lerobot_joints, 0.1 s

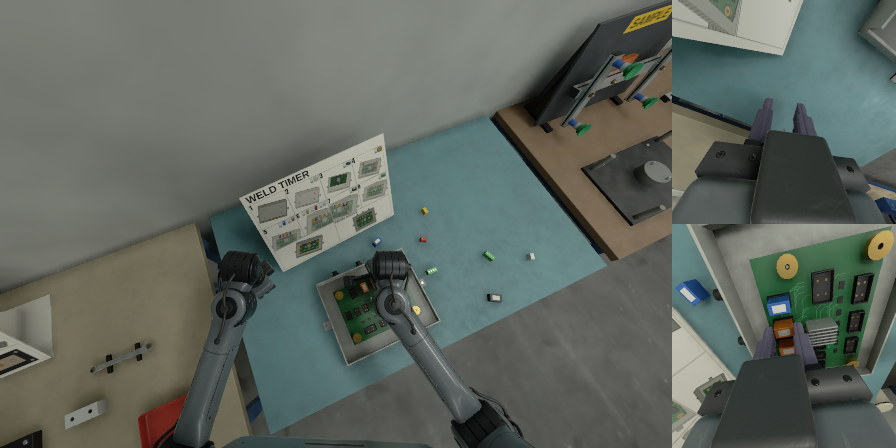R joints -4 9 -35 105 34 -98 66, 349 -111 915, 0 0 -100, -91 -42 0, 28. L joints -16 5 -10 116 8 -100 -44, 330 209 937, 0 0 -100, -73 -68 0, 32. Torso joints 607. Base. Camera 216 2 1714, 36 1 -93, 3 -100 0
{"right_j1.pos": -4.5, "right_j2.pos": 8.6, "right_j3.pos": -34.9, "right_j4.pos": 105.3, "right_j5.pos": 34.4, "right_j6.pos": -97.9, "right_j7.pos": 66.4, "right_grip.pos": 30, "left_j1.pos": -16.5, "left_j2.pos": 4.6, "left_j3.pos": -10.1, "left_j4.pos": 116.5, "left_j5.pos": 7.8, "left_j6.pos": -99.6, "left_j7.pos": -44.0, "left_grip.pos": 34, "t1.pos": 607.0, "forward.pos": 0.0, "left.pos": 0.0, "turn_left.pos": 0.0}

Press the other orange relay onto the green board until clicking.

{"right_j1.pos": -3.0, "right_j2.pos": 8.4, "right_j3.pos": -34.4, "right_j4.pos": 105.2, "right_j5.pos": 33.5, "right_j6.pos": -99.4, "right_j7.pos": 65.3, "right_grip.pos": 30, "left_j1.pos": -16.5, "left_j2.pos": 4.6, "left_j3.pos": -10.1, "left_j4.pos": 116.5, "left_j5.pos": 7.8, "left_j6.pos": -99.6, "left_j7.pos": -44.0, "left_grip.pos": 34, "t1.pos": 607.0, "forward.pos": 0.2, "left.pos": -0.1, "turn_left.pos": 0.0}
